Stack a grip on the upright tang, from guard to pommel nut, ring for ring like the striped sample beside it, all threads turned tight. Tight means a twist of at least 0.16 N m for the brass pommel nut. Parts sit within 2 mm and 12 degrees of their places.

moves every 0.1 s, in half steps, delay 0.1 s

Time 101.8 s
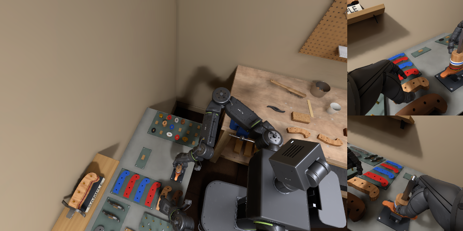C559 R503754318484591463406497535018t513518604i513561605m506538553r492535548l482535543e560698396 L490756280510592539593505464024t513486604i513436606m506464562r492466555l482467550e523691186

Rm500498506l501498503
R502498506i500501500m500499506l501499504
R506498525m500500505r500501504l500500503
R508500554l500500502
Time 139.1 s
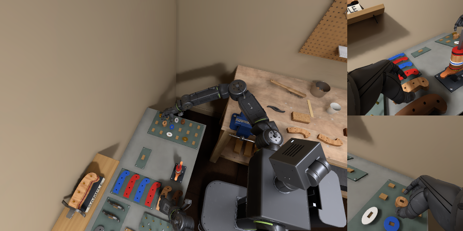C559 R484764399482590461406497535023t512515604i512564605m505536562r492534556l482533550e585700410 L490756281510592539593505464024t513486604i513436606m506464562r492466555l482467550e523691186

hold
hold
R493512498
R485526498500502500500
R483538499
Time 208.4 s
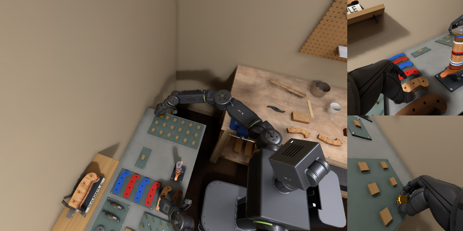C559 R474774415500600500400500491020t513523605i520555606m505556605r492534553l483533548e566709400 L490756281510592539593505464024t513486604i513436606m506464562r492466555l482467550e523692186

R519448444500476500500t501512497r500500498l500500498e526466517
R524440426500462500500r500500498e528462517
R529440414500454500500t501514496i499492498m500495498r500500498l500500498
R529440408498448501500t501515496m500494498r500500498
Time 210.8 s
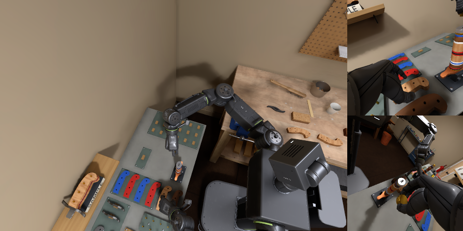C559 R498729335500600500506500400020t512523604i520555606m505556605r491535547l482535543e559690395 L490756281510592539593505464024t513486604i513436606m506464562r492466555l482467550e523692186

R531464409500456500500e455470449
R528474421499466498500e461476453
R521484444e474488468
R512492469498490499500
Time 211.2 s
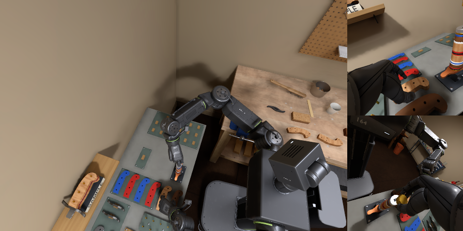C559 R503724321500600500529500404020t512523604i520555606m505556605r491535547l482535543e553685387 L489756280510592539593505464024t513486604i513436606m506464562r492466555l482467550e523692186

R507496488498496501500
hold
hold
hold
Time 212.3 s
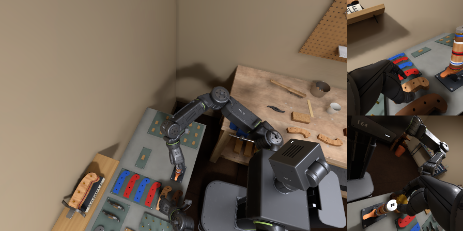C559 R503724319500600499531499405020t512523604i520555606m505556605r491535547l482535543e551684386 L489756280510592539593505464024t513486604i513436606m506464562r492466555l482467550e523692185

hold
R504510501501500498500
R504522501503500495500
R504530501
R502528499
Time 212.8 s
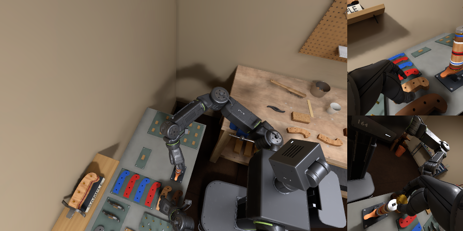C559 R503725319502600500531500405020t512523604i520555606m505556605r491535547l482535543e551685385 L490756280510592539593505464024t513486604i513436606m506464562r492466555l482467550e523692185

R502522499
R502516499
R502512501
R502508501
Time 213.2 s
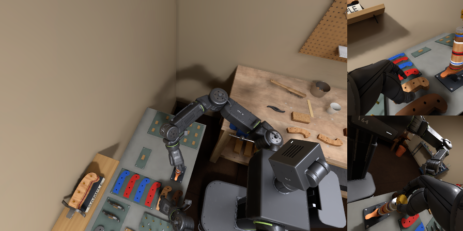C559 R503729319503600501531500405020t512523604i520555606m505556605r491535547l482535543e550687385 L489756280510592539593505464024t513486604i513436606m506464562r492466555l482467550e523692186

R502508501
R502506501
hold
R504502501
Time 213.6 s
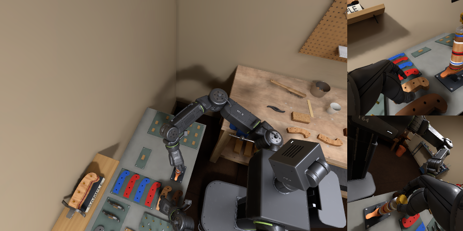C559 R503730319503600501531500405020t512523604i520555606m505556605r491535547l482535543e550688385 L489756280510592539593505464024t513486604i513436606m506464562r492466555l482467550e523692185

hold
hold
hold
R502500501502546499500t503520493i498489496m500491496r500501500e523486522
R502500501502592501500t503521493i498488496m500490496
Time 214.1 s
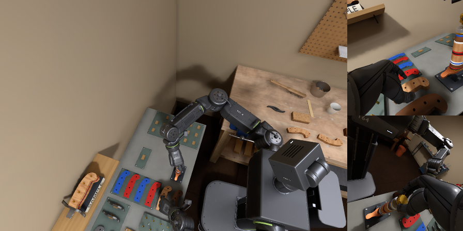C559 R503731319503600501531500405020t512523604i520555606m505556605r491535547l482535543e550688386 L489756280510592539593505464024t513486604i513436606m506464562r492466555l482467550e523692185

R502498501504632501500t504522492e572442552
R504498501502648501500
R504498501501652502500e566390510
R504498501499650504500
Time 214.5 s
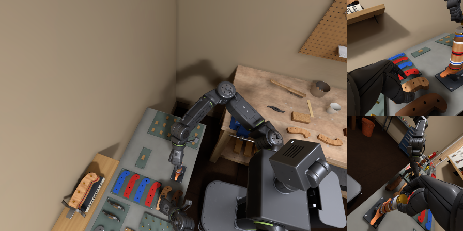C559 R503731319503600503467504406019t513524604i520555605m505556605r491536547l482535543e559681392 L490756280510592539593505464024t513486604i513436606m506464562r492466555l482467550e523692185

R506498500499646504500e534378459
R506498500499644504500
R504498501501646504500
R504498501503652503500t503520493i498487496
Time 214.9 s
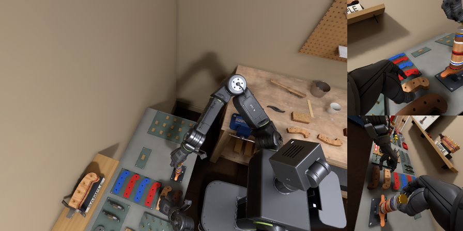C559 R503731319504600501411504455019t512524604i520555605m505557605r491536547l482535543e565663388 L489756280510592539593505464024t513486604i513436606m506464562r492466555l482467550e523692186

R502496501504656505500
R502498501506658505500t502519494e448444363
R504498501504602505500t501509498i499494499m500495499
R504498501503512503500t500501500i500501500m500501500e499484477
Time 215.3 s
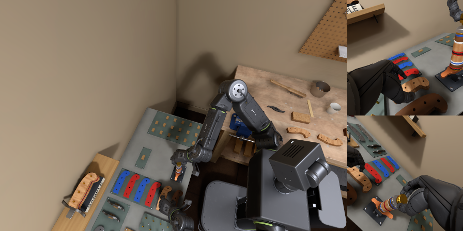C559 R503731319504600499406504533019t513524604i520555605m505556605r491536547l482535543e560653373 L489756280510592539593505464024t513486604i513436606m506464562r492466555l482467550e523692186

R505498503499428502500t500499500
R506498505498374501500i500502500m500502500e541540601
R506498505496356499500t500498500i500502500m500501500
R505498503496352501500t500497500i500503500m500503500
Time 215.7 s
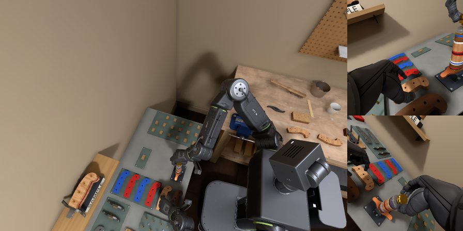C559 R504731319504600500400504504024t513522604i521559606m505559605r491536547l482535543e561653374 L490756281510592539593505464024t513486604i513436606m506464562r492466555l482467550e523692186

R502498499494352502500t500495500i499503500m500504500r500499503l500499501e515608598
R498498501495352504500i499503499m500504500l500498505e495640587
R497498503492350502500t500505500i499493499m500500499r500498508l501498507
R497498505492346502500t500505500i500494500m500499500
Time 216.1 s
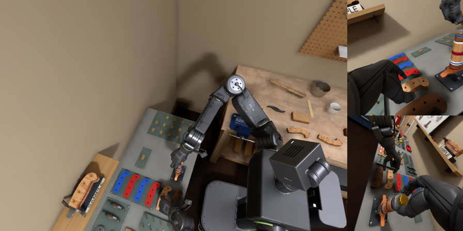C559 R504731318504600503426505433032t513518604i520562605m505564605r491535550l482534545e564666389 L490756280510592539593505464024t513486604i513436606m506464562r492466555l482467550e523692186

R499498502492342500500t500505500i500495500m500499500
R502498499489340499500t500504500i500500499m500501501e425586460
R503496497489374499500t500504500i500500499m500501500e436546452
R503496497494458500500t500502499i499496499m500498499
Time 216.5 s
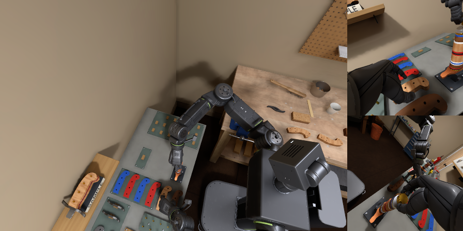C559 R503731319503600503497503400025t513523605i520559605m505563605r491534555l482533550e557685391 L489756280510592539593505464024t513486604i513436606m506464562r492466555l482467550e523692186

R504498499498548501500t501511497i499491499m500494498r500500498l500500499e526472517
R506498500502614501500t501519493i499488497m500490497l500500498
R506496500502642501500t501514496i499493499m500495499r500500497
R506496498501648504500i499492498l501500498e559392503
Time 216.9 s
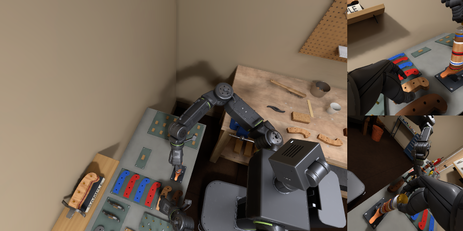C559 R503731319503600502479503402020t512525604i521557605m505558604r491534554l482533548e557684391 L490756280510592539593505464024t513486604i513436606m506464562r492466555l482467550e523692186

R503496497501646504500t504514496i498491498m500496499r500500498l501501498
R504496499501644504500t504516495i498489497m500494499r500500498
R504496499501644502500t504520493i498488497m500493498r500500498l500500498
R502496499501648504500r500500498l500500498
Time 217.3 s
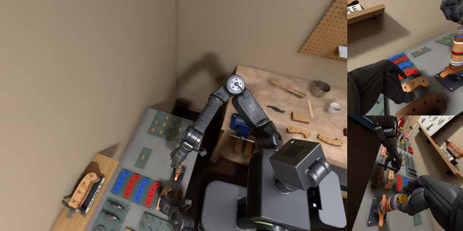C559 R504731319504600502417504444020t512525604i521557605m505558604r492534551l482534546e565667390 L490756280510592539593505464024t513486604i513436606m506464562r492466555l482467550e523692186

R502496499501654504500r500500498
R500496500504658505500t504519493i497487496r500501498l500500498
R500496500504650505500t503515495i497489497m499494498e449450371
R500496500504576505500t501506498i499496499m500498499r500500501l501500500
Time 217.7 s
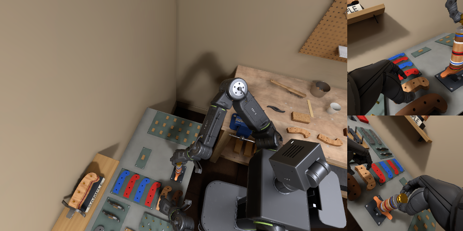C559 R504731319504600500402504520020t513525604i521557605m506558604r492534549l482534544e561655377 L490756280510592539593505464024t513486604i513436606m506464562r492466555l482467550e523692186

R502496501501486504500t499500500i501500500m500501500l500500501e509492502
R503496503498406501500t499500500i501502500m501502500
R506498505496366499500t500499500i501503500m500503500e547544607
R506498505496350499500t500499500i500503500m500503500
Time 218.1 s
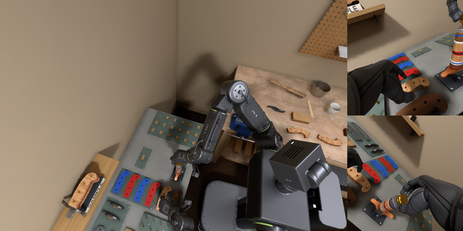C559 R503731318504600500402503518023t512523605i521558605m506560604r492534550l482534545e560652371 L489756280510592539593505464024t513486604i513436606m506464562r492466555l482467550e523692186

R502498501494346502500t500497499i500504500m500504500
R500498500495348504500i500503500m500502500e509626600
R498496501493348504500t500501500i498498500m500500501r500500504l500499504
R497498505492348502500t500503501i498494500m500497501r500500505l501499505
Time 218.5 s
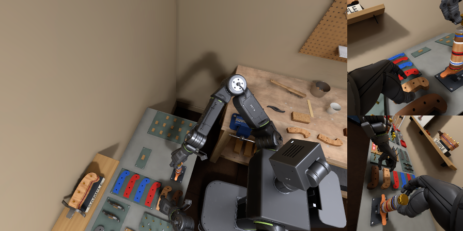C559 R504731318504600502418505443030t512520604i521562606m505563604r492534550l482534545e565663387 L490756280510592539593505464024t513486604i513436606m506464562r492466555l482467550e523692186

R497498505490344501500i499494500m500496501
R501498502489340499500t500504500i500494500m500495500
R501498498489340499500t500505500i500499500m500495500e420576449
R503498497489372499500t500502499i499497499m500499499
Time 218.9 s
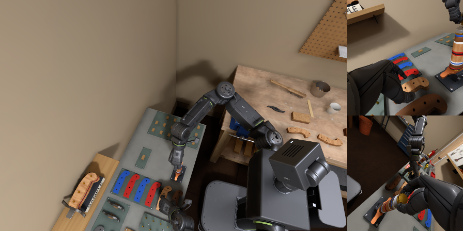C559 R503731319503600503485504401023t512523605i520558606m505559605r492534555l483533550e558683392 L489756281510592539593505464024t513486604i513436606m506464562r492466555l482467550e523692186

R503496497492418500500t501510497i499493498m500496498r500500499l500500499
Rt502519493i499489497m500493497r500500497l500500498
R504498499t502524491i499488497m500491497
Rl501500498
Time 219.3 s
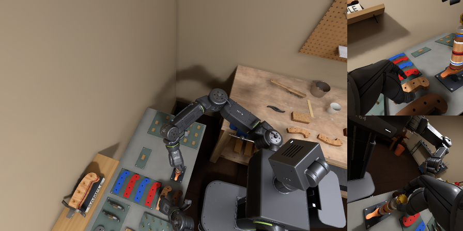C559 R503731319503600500530499405020t513524604i520556605m505557604r492534553l482533548e551689386 L489756281510592539593505464024t513486604i513436606m506464562r492466555l482467550e523692186

Ri498490497r500500498l501500498
Rt501523492r500500498
R504498499502534501500r500500498l500500498e517484516
R503498497504580501500r500500498l500500498
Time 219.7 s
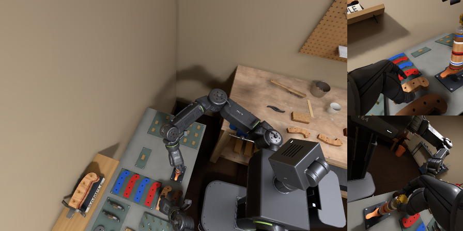C559 R503731319503600500531499405019t513524605i520555605m505557604r492534551l483533546e550689386 L489756281510592539593505464024t513486604i513436606m506464562r492466555l482467550e523692185

R504496499504622501500t501522492m499493498r500500498e565448549
R504496499502644501500t501517495i499493498m499495499r500500498l500501498
R504496499501650502500t502519493i499492497m500494498r500501498e569402521
R503496497501650502500t503521492i499490497m500492497
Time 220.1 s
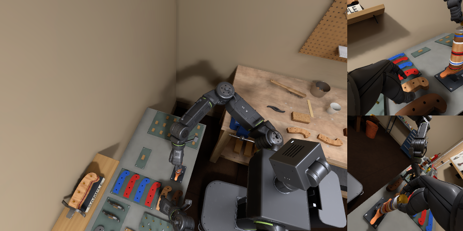C559 R503731319503600503472503404020t511524604i520556605m505558605r492533549l482533544e558683392 L490756280510592539593505464024t513486604i513436606m506464562r492466555l482467550e523692185

R503496497499646502500t503522492m500491497l500501499
R503496497499644502500r499501499
R503496497501646504500
R502496499503650503500t504522492l500501500
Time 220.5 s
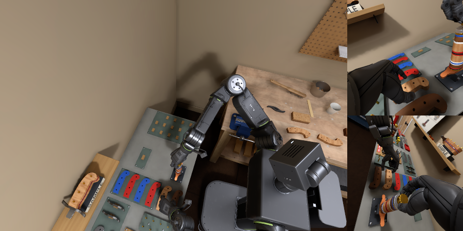C559 R504731319504600501413504451019t511525604i521556605m505558605r492535547l482534543e565665389 L489756280510592539593505464024t513486604i513436606m506464562r492466555l482467550e523692186

R502496499504656505500e459430383
R500494500504658505500
R500494500504626505500t502513496i498493498m500494498r500501500
R502496501503540503500t500502500i500499500m500499500r500501500e485488463
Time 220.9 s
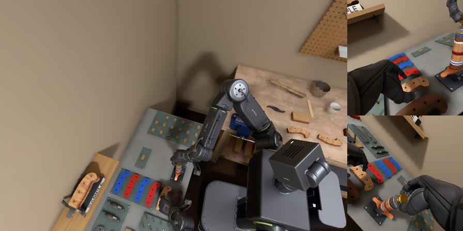C559 R504731318504600499404504528019t512525604i521556605m505558605r491535547l482535543e561653373 L489756280510592539593505464024t513486604i513436606m506464562r492466555l482467550e523692186

R502496501501452502500t499499500i500501500m500501500r500499500
R506496505498388501500t500499500i500502500m500502500r500499500e538534593
R506498505496358499500t500499500i500503500m500502500
R505498503496348499500t500498500i500503500m500503500
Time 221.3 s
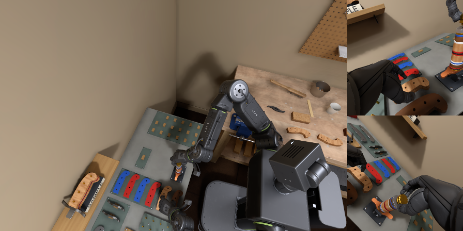C559 R504731318503600500401503512024t511522605i521558605m505560605r491535547l482535543e560653373 L490756280510592539593505464024t513486604i513436606m506464562r492466555l482467550e523692186

R502498499494346502500t500494500i500504500m500504500r500500502l500499501e523598604
R498498501493348504500t501495500i499503500m500504500r500499503l500498504e501634594
R497498503493348504500t502505500i498496500m500496500r500499508l501498507
R497498505492346502500t501507500i499494500
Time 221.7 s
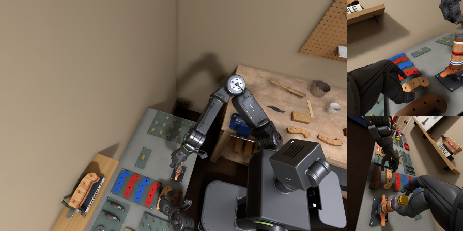C559 R504731318504600502423505437032t511518605i521562605m505564605r492534550l482534545e564665389 L490756280510592539593505464024t513486604i513436606m506464562r492466555l482467550e523692186

R499498504492344500500
R500498500489340499500t500500499i500494500m500495500l500500501
R501498498489360499500i500499500m500495500e429562450
R503498497491440498500t500507498i499496499m500497499
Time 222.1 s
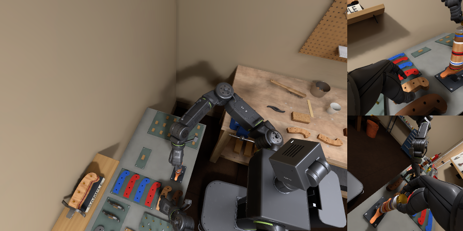C559 R503731319503600503492503400023t513522605i520557606m505558606r492534555l482533550e557684392 L490756281510592539593505464024t513486604i513436606m506464562r492466555l482467550e523692186

R504498499496532501500t501518496i499493498m500496498r500500498l500500498e520476513
R506498500502604501500t502526492i498489497m500494497l501500498
R506496500502638501500t503526491i498489497m500493497r500500497
R506496498501648502500i498488496m500491497l501501498e561394507
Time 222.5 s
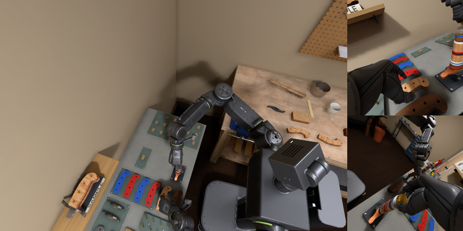C559 R503731319503600502482503402019t511525604i520557606m505557605r492533554l482533548e556684391 L490756281510592539593505464024t513486604i513436606m506464562r492466555l482467550e523692186

R505496496499648502500t505523492i498487496r500500498l501500498
R505496496499646504500r500500498l500500498
R505496496501644504500r500500498l500500498
R503496497501646504500
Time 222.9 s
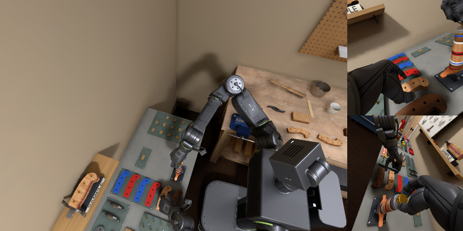C559 R504731319504600501418504442019t511525605i521557606m505557605r492533551l482533546e565668390 L490756281510592539593505464024t513486604i513436606m506464562r492466555l482467550e523692186

R501496498503652503500m500490496r500500498l500500498e466422393
R501496498504656505500
R501496498506656505500t505520493i498488497m500491497l500500499e451438356
R501496498506592505500t502510498i499495499m500496499
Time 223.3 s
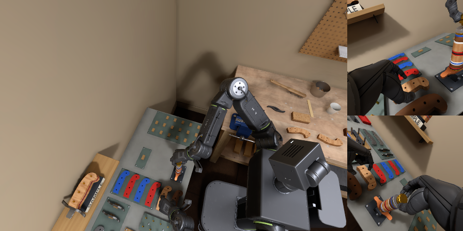C559 R504731319504600499402504517019t511525605i521557606m505557605r492533549l482533544e562655377 L490756280510592539593505464024t513486604i513436606m506464562r492466555l482467550e523692186

R502496499503502503500t499500500i500501500m500501500r500500501l500500501
R502496501501420502500t500499500m500501500e527520563
R503498503498372501500t501499500i500502500m500502500
R504498505496354501500t500499500i500503500m500502500e543554610
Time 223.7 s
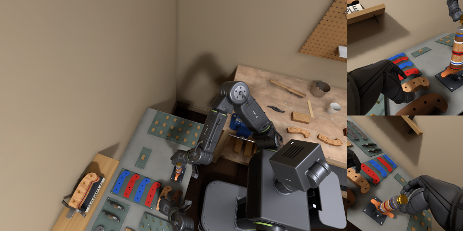C559 R503731318503600500403503523023t511523605i521558606m505560606r492533550l482533545e560651370 L489756280510592539593505464024t513486604i513436606m506464562r492466555l482467550e523692186

R503500503496352501500t500497500i500504500m500503500
R501498502494352502500t500493500i500504500m500504500r500500502l500500501e514610602
R500498500494352502500t501494500i499502500l500500503e492644592
R499498502492350502500t502507500i499493500m500494500r500501505l500500505
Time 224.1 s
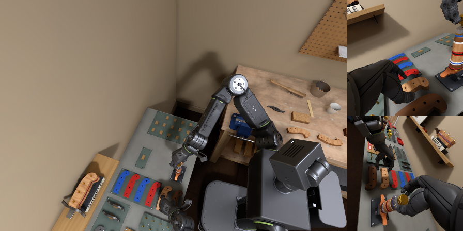C559 R504731318504600502415505448031t511519605i521562606m505563606r492533551l482533546e565660385 L490756280510592539593505464024t513486604i513436606m506464562r492466555l482467550e523692186

R499498504492346500500t501508500i499493500m500494500
R499498504492342500500t501508499i500493499
R502498499489340499500t500502499m500494499r500500501e425586458
R503498497489360499500t500506498i500495499m500497499e430554446
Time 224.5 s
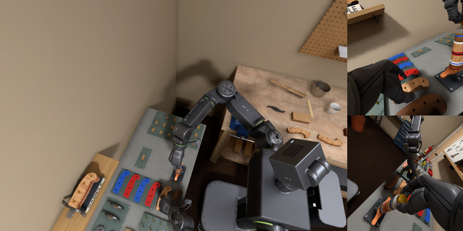C559 R503731319503600503477504403022t513523605i520558606m505559606r492534555l482533550e559681393 L490756281510592539593505464024t513486604i513436606m506464562r492466555l482467550e523691186

R503496497491402498500t501514496i499492498m500494498r500500498l501500498
Rt502523492i498489497m500491496
R504496499t502526491i498488497m500490496r500500497
Rl501500498
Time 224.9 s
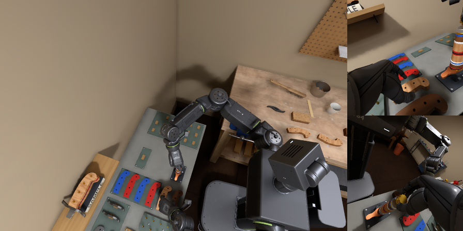C559 R503731319503600500528500404020t513524605i520556605m505557605r492534554l482533549e551688386 L489756281510592539593505464024t513486604i513436606m506464562r492466555l482467550e523692186

Rr500500498
Rr500500498l500500498
R503498497501522502500i498489496r500500498l500500498
R503498497502566501500e537476533
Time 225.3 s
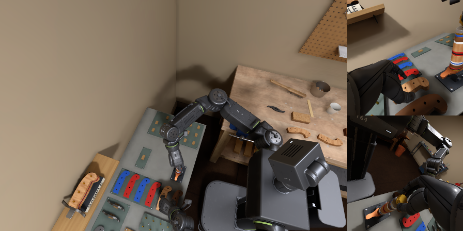C559 R503731319503600500530499405019t513524605i520555606m505556605r492534551l483533546e550688386 L489756281510592539593505464024t513486604i513436606m506464562r492466555l482467550e523692185

R506498498505610503500r500500498l500500498
R506498498504640501500t502522492i498490497m500492497r500500498e572430545
R506498498502650501500t502524492l500501498
R503498497501650502500t504525491i498489497m500490497r500501498
